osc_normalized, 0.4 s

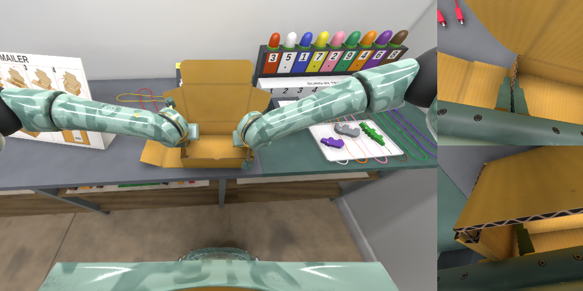R 510 -109 21, 48 -9 -87, 3 100 -9, 21. L 529 117 46, 58 1 -82, 1 -100 0, 2. Base. Head 0 54. Camera 176 0 471, 58 0 -81, 0 -100 0

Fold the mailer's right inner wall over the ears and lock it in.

[-0.001, -0.006, -0.002, 0.000, 0.000, 0.000, 0.49, 0.000, 0.000, 0.000, 0.000, 0.000, 0.000, 1.00, 0.000, 0.000, 0.000, 0.000, 0.000]
